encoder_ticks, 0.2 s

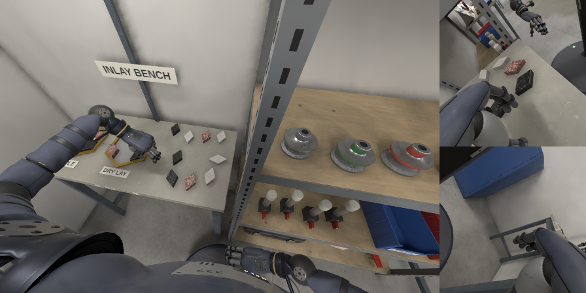R joints -7 49 -62 113 -109 23 82, 189 -60 708, 34 34 -88, -38 90 20, 96, tips 15 -12 123, 21 106 124, 4 106 125, -13 107 122, -28 104 102. L joints 19 62 -21 89 102 -87 -85, 430 382 891, 0 -1 -100, 4 100 -1, 49, tips 15 -15 125, 24 -79 126, 6 -78 125, -10 -40 65, -21 -39 59. Torso joints 736. Base. Camera 124 15 1441, 61 12 -79, 20 -98 0
1973,2608,1345,3334,803,2305,2983,96,15,-12,123,21,106,124,4,106,125,-13,107,122,-28,104,102,2267,2758,1815,3058,3203,1060,1079,49,15,-15,125,24,-79,126,6,-78,125,-10,-40,65,-21,-39,59,736,0,0,2048

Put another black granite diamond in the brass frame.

1973,2608,1345,3334,804,2305,2983,96,15,-12,123,21,106,124,4,106,125,-13,107,122,-28,104,102,2234,2758,1813,3150,3191,1098,1141,50,15,-15,125,24,-79,126,6,-79,125,-10,-41,66,-21,-39,59,736,0,0,2048
